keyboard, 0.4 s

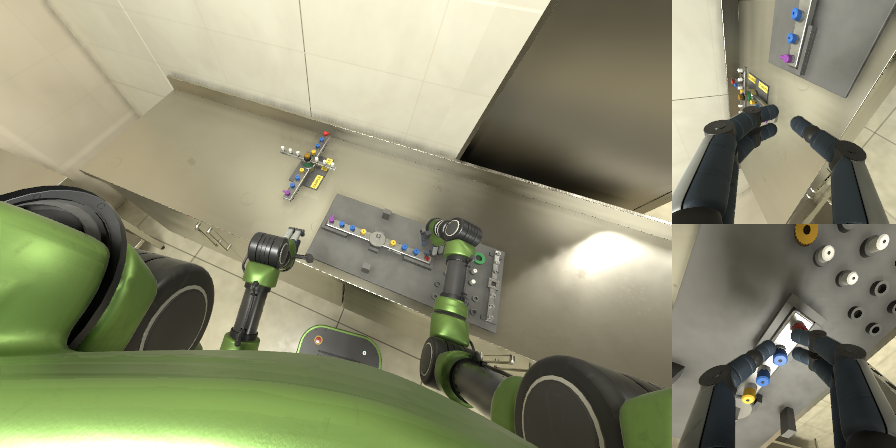R 339 850 358, 2 100 -7, 30 -7 -95, 17, tips 0 -18 145, 12 16 146, -12 16 147. L -125 729 340, 19 64 74, -16 77 -62, 13, tips 0 16 145, 12 -14 146, -12 -14 146. Base. Camera 941, 0 88 48, 100 0 0

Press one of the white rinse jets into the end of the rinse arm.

R> d70 f18 s22 q2
